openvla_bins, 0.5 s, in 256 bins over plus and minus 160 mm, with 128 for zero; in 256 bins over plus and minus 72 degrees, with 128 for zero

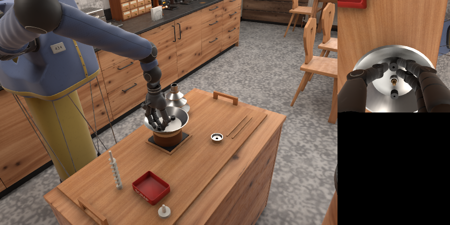R -46 58 1235, 9 83 55, -71 -34 62, 19, tips 0 -24 177, 15 17 178, -15 17 178. Base. Camera 863, -8 -83 -55

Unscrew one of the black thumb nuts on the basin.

128 127 127 136 208 180 39 128 130 128 128 130 128 128 131 128 128 128 128
